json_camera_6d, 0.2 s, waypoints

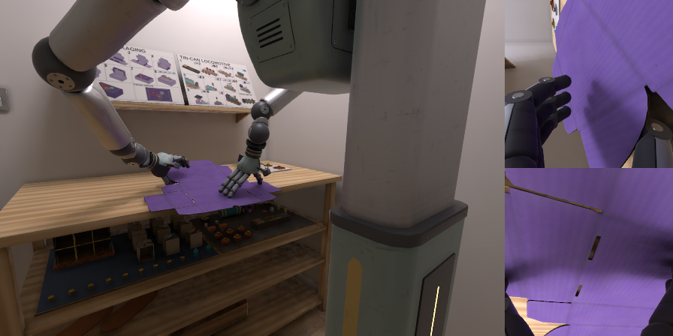R -36 88 953, -25 91 34, -62 12 -78, 126, tips 0 -104 124, 23 102 129, 0 102 129, -23 101 129. L -296 17 1004, 39 26 88, -25 95 -18, 46, tips 0 33 145, 23 -31 147, 0 -31 147, -23 -31 147. Base. Camera 1059, 1 -98 -18
{"right": {"position": [-0.036, 0.088, 0.953], "rotation": [0.745, 0.405, -0.530, -0.618, 0.118, -0.778], "gripper": 0.126, "thumb": [0.000, -0.104, 0.124], "index": [0.023, 0.102, 0.129], "middle": [0.000, 0.102, 0.129], "ring": [-0.023, 0.101, 0.129]}, "left": {"position": [-0.296, 0.017, 1.004], "rotation": [0.886, 0.149, -0.438, -0.248, 0.953, -0.176], "gripper": 0.046, "thumb": [0.000, 0.033, 0.145], "index": [0.023, -0.031, 0.147], "middle": [0.000, -0.031, 0.147], "ring": [-0.023, -0.031, 0.147]}, "base": [0.000, 0.000, 0.000]}

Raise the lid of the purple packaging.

{"right": {"position": [-0.034, 0.098, 0.954], "rotation": [0.736, 0.430, -0.523, -0.609, 0.083, -0.789], "gripper": 0.126, "thumb": [0.000, -0.102, 0.126], "index": [0.023, 0.099, 0.131], "middle": [0.000, 0.102, 0.128], "ring": [-0.023, 0.102, 0.128]}, "left": {"position": [-0.291, 0.018, 0.995], "rotation": [0.819, 0.229, -0.526, -0.326, 0.940, -0.098], "gripper": 0.046, "thumb": [0.000, 0.032, 0.145], "index": [0.023, -0.031, 0.147], "middle": [0.000, -0.031, 0.147], "ring": [-0.023, -0.031, 0.147]}, "base": [0.000, 0.000, -0.001]}
